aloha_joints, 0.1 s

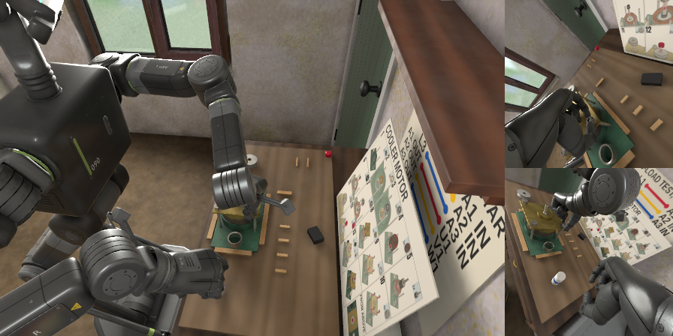R joints 119 80 -108 126 91 -58 12, 394 -275 164, 0 0 -100, 82 58 -1, 9, tips 17 30 106, 18 65 108, 6 43 74, -10 40 66, -21 39 59. L joints 101 -12 -104 65 92 -115 148, 452 -41 106, -12 3 -99, -20 -98 0, 2, tips 18 -34 106, 20 -57 108, 6 -44 68, -10 -40 61, -21 -40 55. Torso joints 289. Base. Camera 546 -530 744, -13 70 -70, 99 15 -3
[1.768, -0.201, -1.819, 1.128, 1.613, -2.007, 2.583, 0.02, 0.018, -0.034, 0.106, 0.020, -0.057, 0.108, 0.006, -0.044, 0.068, -0.010, -0.040, 0.061, -0.021, -0.040, 0.055, 2.081, 1.403, -1.887, 2.197, 1.593, -1.016, 0.204, 0.09, 0.017, 0.030, 0.106, 0.018, 0.065, 0.108, 0.006, 0.043, 0.074, -0.010, 0.040, 0.066, -0.021, 0.039, 0.059, 0.289, 0.000, 0.000, 0.000]

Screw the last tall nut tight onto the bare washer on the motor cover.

[1.762, -0.129, -1.783, 1.328, 1.424, -1.944, 2.357, 0.00, 0.019, -0.040, 0.103, 0.020, -0.049, 0.104, 0.006, -0.044, 0.066, -0.010, -0.040, 0.058, -0.021, -0.040, 0.054, 2.079, 1.402, -1.890, 2.197, 1.590, -1.012, 0.205, 0.09, 0.017, 0.030, 0.106, 0.018, 0.065, 0.108, 0.006, 0.043, 0.074, -0.010, 0.040, 0.065, -0.021, 0.039, 0.059, 0.290, 0.000, 0.000, 0.000]
